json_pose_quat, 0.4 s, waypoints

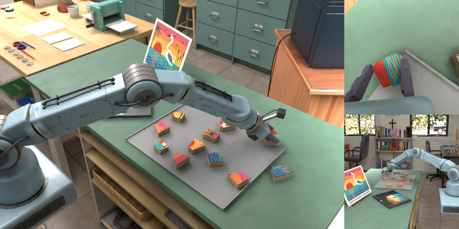R 743 -464 48, 55 -54 -64, -70 -72 0, 56. Base. Camera -91 -781 754, 58 56 -59, 69 -73 -1
{"arm": {"position": [0.743, -0.464, 0.048], "rotation": [0.162, 0.838, -0.340, 0.395], "gripper": 0.056}, "base": [0.000, 0.000, 0.000]}

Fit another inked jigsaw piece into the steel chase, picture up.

{"arm": {"position": [0.737, -0.445, 0.079], "rotation": [0.163, 0.837, -0.342, 0.395], "gripper": 0.048}}
